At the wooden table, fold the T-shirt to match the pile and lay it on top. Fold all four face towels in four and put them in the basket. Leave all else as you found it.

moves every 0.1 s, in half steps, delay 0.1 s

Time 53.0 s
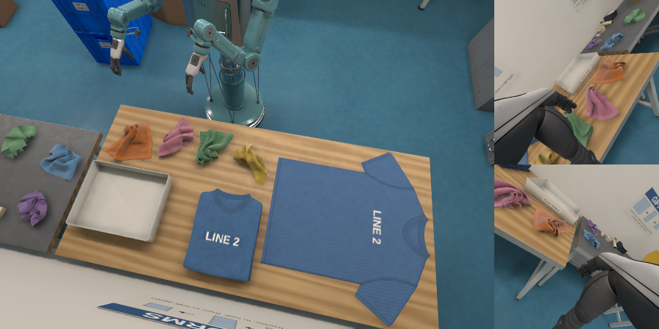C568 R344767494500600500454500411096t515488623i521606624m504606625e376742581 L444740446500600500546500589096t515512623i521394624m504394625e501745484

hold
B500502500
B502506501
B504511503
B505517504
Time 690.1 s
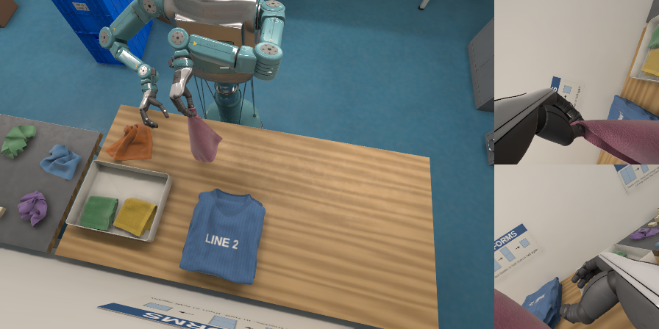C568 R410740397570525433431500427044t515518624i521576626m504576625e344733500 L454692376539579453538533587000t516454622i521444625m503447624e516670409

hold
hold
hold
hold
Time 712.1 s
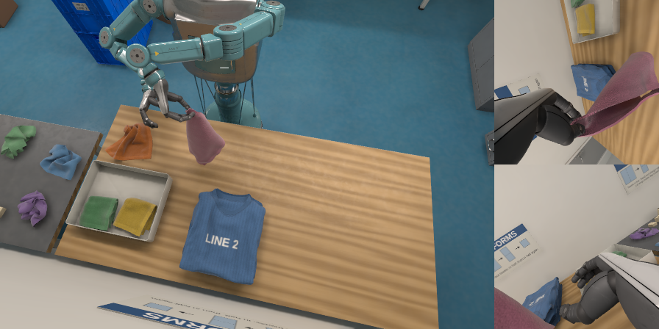C568 R410740397570525433431500427044t515518624i521576626m504576625e344733500 L454691375586550494528461588000t516454622i521444625m503447624e486663422

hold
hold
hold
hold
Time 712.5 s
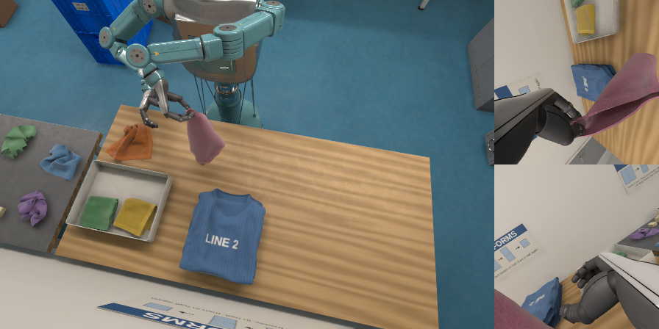C568 R410740397570525433431500427044t515518624i521576626m504576625e344733500 L454691375586550494528461588000t516454622i521444625m503447624e486663422

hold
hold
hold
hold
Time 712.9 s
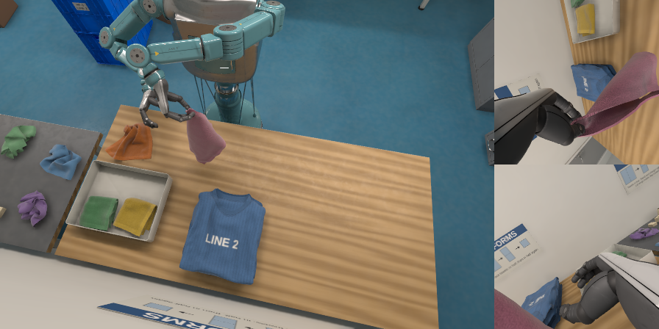C568 R410740397570525433431500427044t515518624i521576626m504576625e344733500 L454691375586550494528461588000t516454622i521444625m503447624e486663422

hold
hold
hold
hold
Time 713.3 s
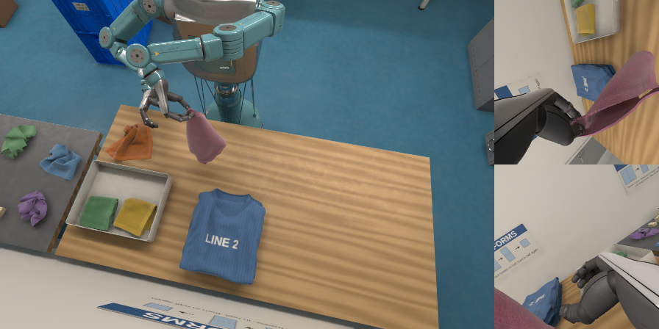C568 R410740397570525433431500427044t515518624i521576626m504576625e344733500 L454691375586550494528461588000t516454622i521444625m503447624e486663422

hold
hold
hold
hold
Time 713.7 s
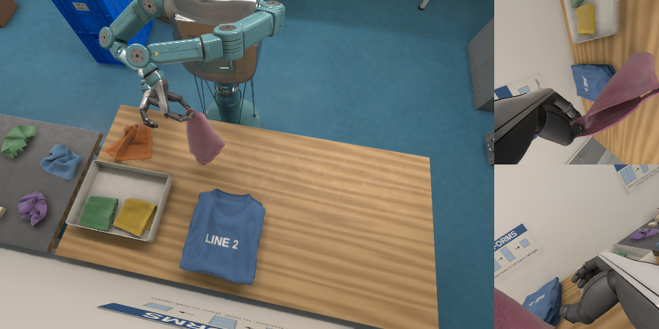C568 R410740397570525433431500427044t515518624i521576626m504576625e344733500 L454691375586550494528461588000t516454622i521444625m503447624e486663422

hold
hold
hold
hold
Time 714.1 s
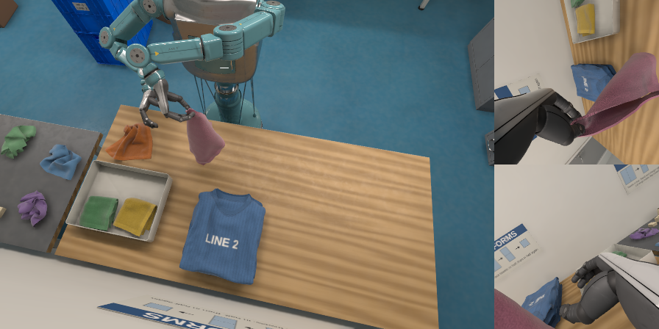C568 R410740397570525433431500427044t515518624i521576626m504576625e344733500 L454691375586550494528461588000t516454622i521444625m503447624e486663422

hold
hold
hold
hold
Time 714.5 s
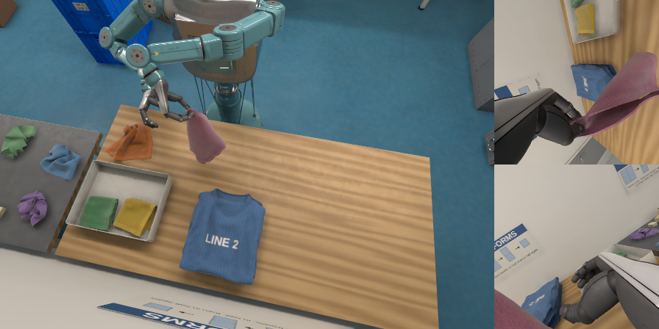C568 R410740397570525433431500427044t515518624i521576626m504576625e344733500 L454691375586550494528461588000t516454622i521444625m503447624e486663422

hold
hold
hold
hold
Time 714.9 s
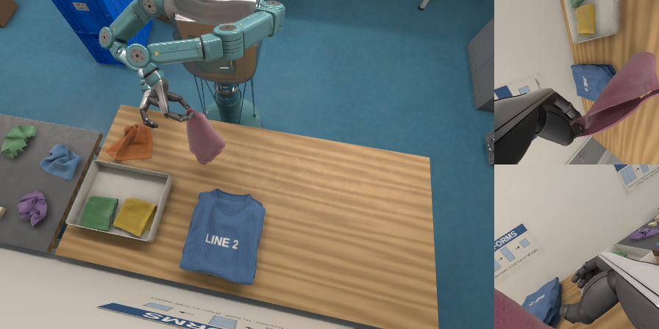C568 R410740397570525433431500427044t515518624i521576626m504576625e344733500 L454691375586550494528461588000t516454622i521444625m503447624e486663422

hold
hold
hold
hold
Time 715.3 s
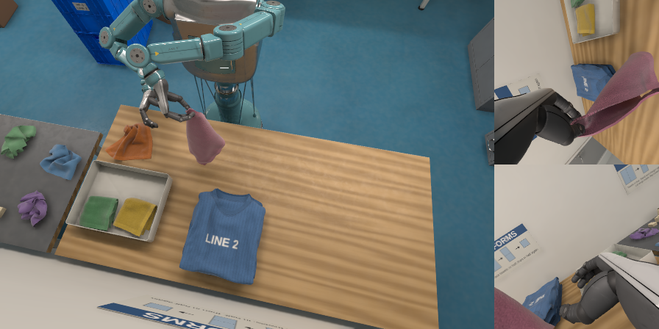C568 R410740397570525433431500427044t515518624i521576626m504576625e344733500 L454691375586550494528461588000t516454622i521444625m503447624e486663422

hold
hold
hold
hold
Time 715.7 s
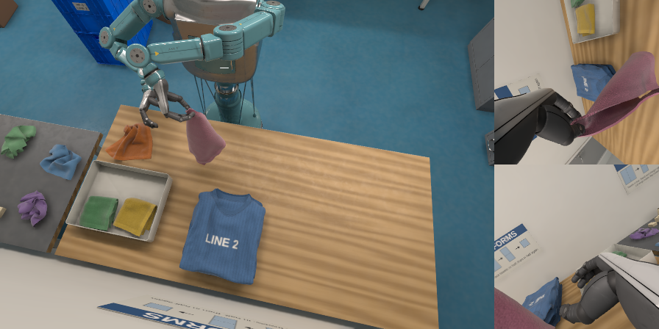C568 R410740397570525433431500427044t515518624i521576626m504576625e344733500 L454691375586550494528461588000t516454622i521444625m503447624e486663422

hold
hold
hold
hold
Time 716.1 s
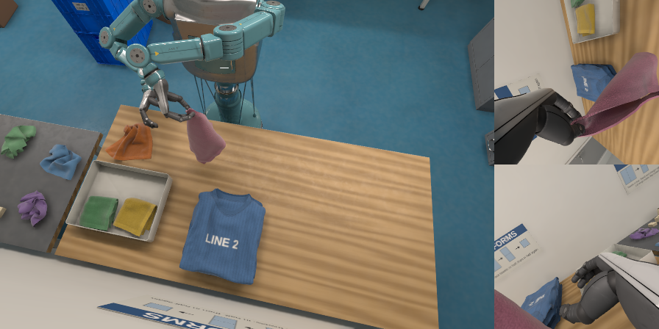C568 R410740397570525433431500427044t515518624i521576626m504576625e344733500 L454691375586550494528461588000t516454622i521444625m503447624e486663422

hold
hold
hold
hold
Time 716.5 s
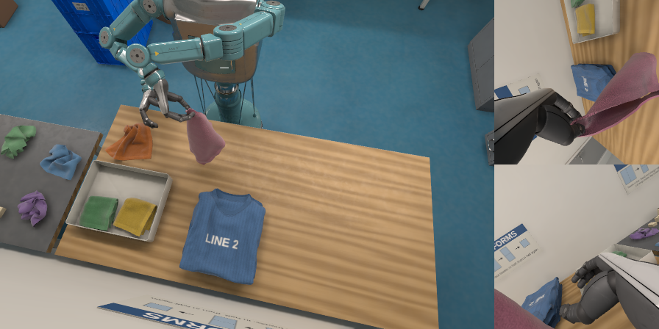C568 R410740397570525433431500427044t515518624i521576626m504576625e344733500 L454691375586550494528461588000t516454622i521444625m503447624e486663422

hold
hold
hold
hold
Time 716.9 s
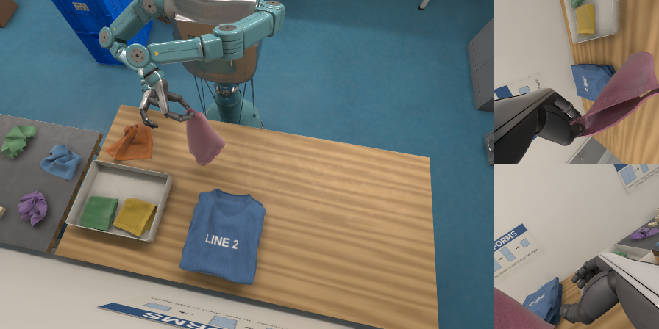C568 R410740397570525433431500427044t515518624i521576626m504576625e344733500 L454691375586550494528461588000t516454622i521444625m503447624e486663422

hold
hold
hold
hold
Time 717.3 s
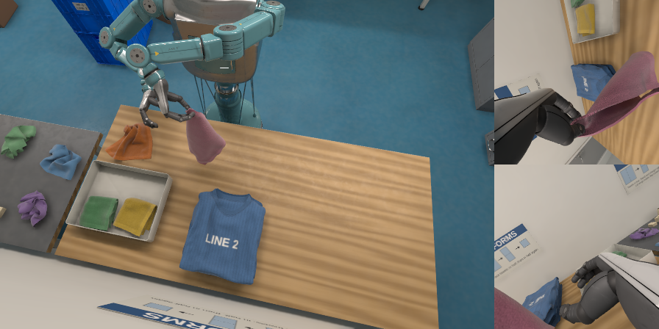C568 R410740397570525433431500427044t515518624i521576626m504576625e344733500 L454691375586550494528461588000t516454622i521444625m503447624e486663422

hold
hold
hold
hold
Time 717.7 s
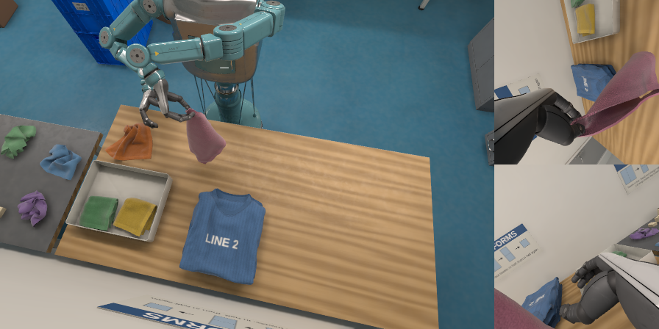C568 R410740397570525433431500427044t515518624i521576626m504576625e344733500 L454691375586550494528461588000t516454622i521444625m503447624e486663422

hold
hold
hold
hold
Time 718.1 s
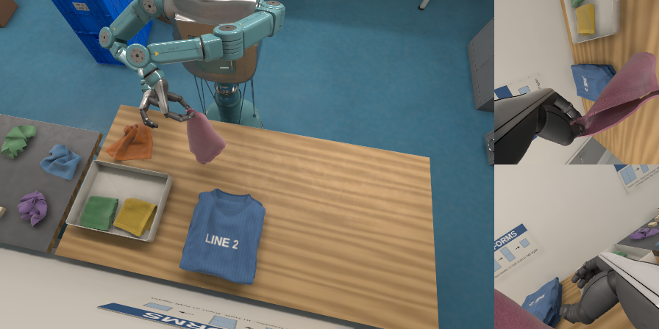C568 R410740397570525433431500427044t515518624i521576626m504576625e344733500 L454691375586550494528461588000t516454622i521444625m503447624e486663422

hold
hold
R511488506500506498500
R525476511497512496500t500501500i500499500m500499500
R542462516495516497500
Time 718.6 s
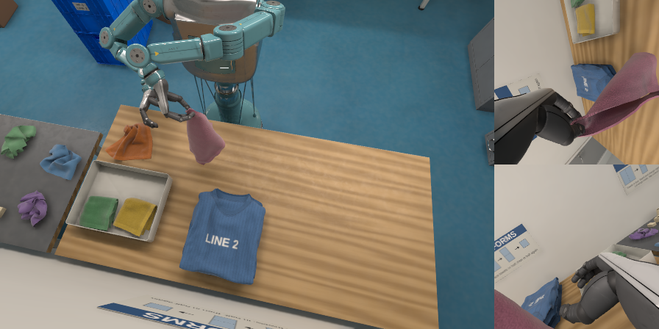C568 R410739397569524432430500429044t515518624i521576626m504576625e345733499 L454691375586550494528461588000t516454622i521444625m503447624e486663422

R554454518495520495500t500502500i500498500m500498500
R560452515495524495500t500505500i500497500m500499500e579568454
R561454508493524495500t500502500i500498500m500498500e593566445
R562458504493524495500t500504500i500497500e607560442
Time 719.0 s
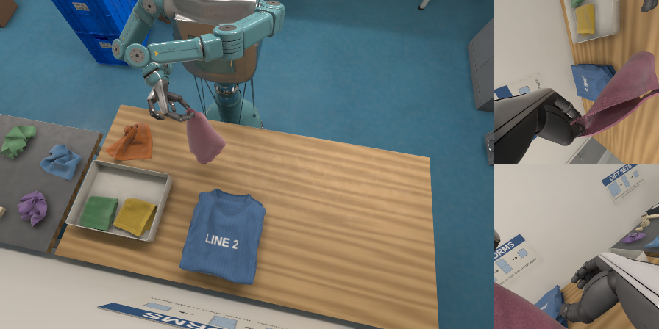C568 R420730401559520422420500439040t515520624i521574626m504575625e357745493 L454691375587550494528461588000t516454622i521444625m503447624e486663422

R563462498495524495500t500499500i499500500e617552442
R564464492495526497500e627540440
R565468487496528499500i500501500e631524439
R568472482496530499500e630510444
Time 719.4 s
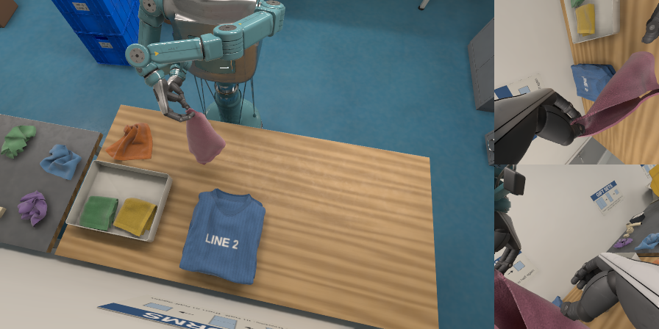C568 R433722400545515412411500455037t515521624i521573626m504573625e381756481 L454691375587550494528461588000t516454622i521444625m503447624e486663422

R569474480496530499500e622494447
R565478479496526499500e599478446
R557480479496524499500e575468444
R541486480498518498500e552470453
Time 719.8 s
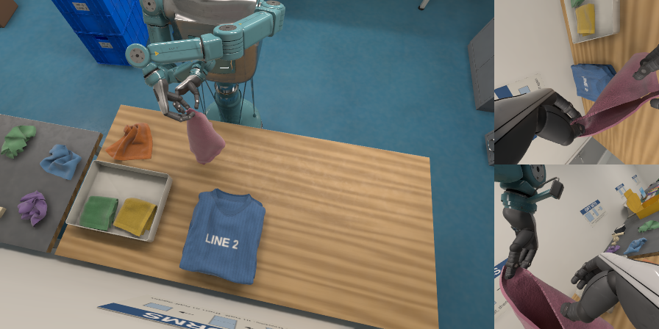C568 R446716396525512404403500475038t515520624i521573626m504573625e406755469 L454691375586550494528461588000t516454622i521444625m503447624e486663422

R529492484500512498500e534476467
R515498493
hold
R500500500
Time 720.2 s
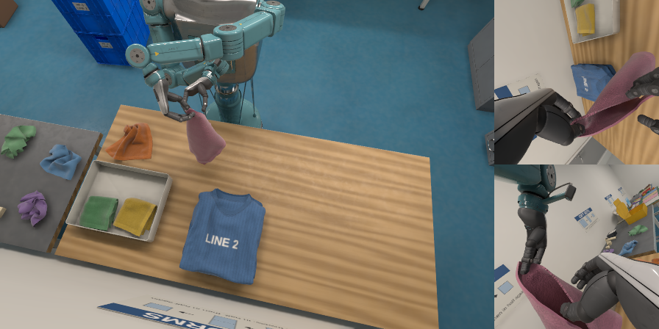C568 R453714392515510402401501485038t515520624i521573626m504573625e415750462 L454691375586550494528461588000t516454622i521444625m503447624e486663422

hold
R500500498
R499500494e492496491
R495500487e487490484
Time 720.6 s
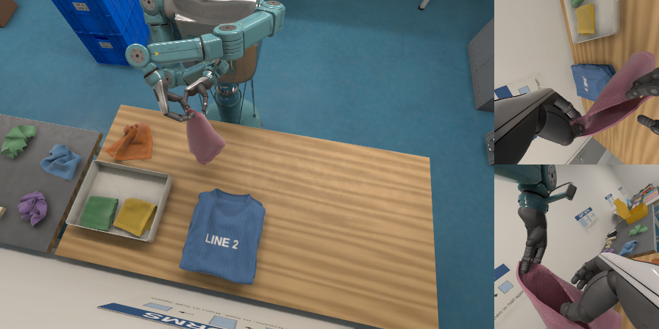C568 R453714392515510402401501485038t515520624i521573626m504573625e415750462 L454691375586550494528461588000t516454622i521444625m503447624e486663422

R493500477e481482475
R492500469e476478470
R491500467498500502500e473474469
R489500467t500501500i500499500m500499500e473474469
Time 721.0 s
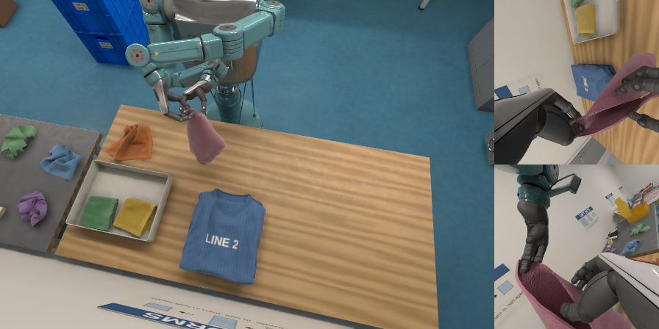C568 R451714387515510402401500485038t515520624i521573626m504573625e411747457 L454691375586550494528461588000t516454622i521444625m503447624e486663422

R489502465500498500500e474474471
R487504464t500502500i500498500m500498500e475476474
R487508476t500505499i500496499m500499500e482490491
R488514492t500502500i500497500m500498500e490508510
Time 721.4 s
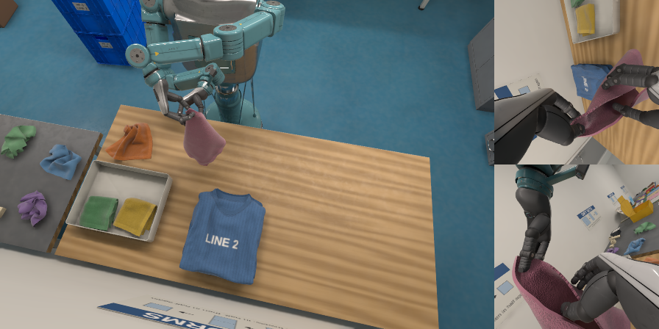C568 R449714380516510402401500484035t515522624i521572626m504572625e406741451 L454691375586550494528461588000t516454622i521444625m503447624e486663422

R491524506500498500500t500506499i500496499e495526527
R492532510500496500500t501519495i499488497m500493498e495534536
R490534512500496500500t503532488i499479493m500489496
R491532514500494500500t503530488i499480493m500489496
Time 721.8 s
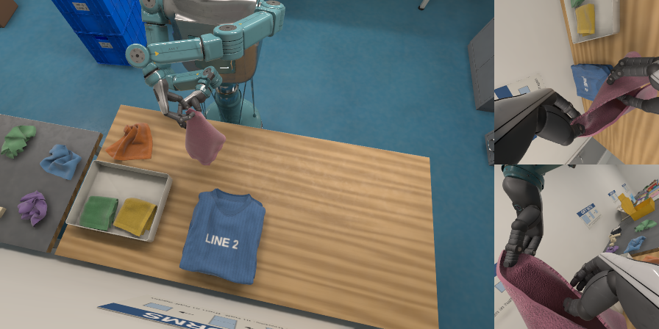C568 R447720381518510402402500482016t516534622i521563623m504568624e404746455 L454691375586550494528461588000t516454622i521444625m503447624e486663422

R493528514500494500500t499488504i501507503m500502502
R494524513500494500500t499491504i501505503m500505503
R496520511t500501501i500498500m500501502
R497512507500498500500t499492502i500504501m500501501
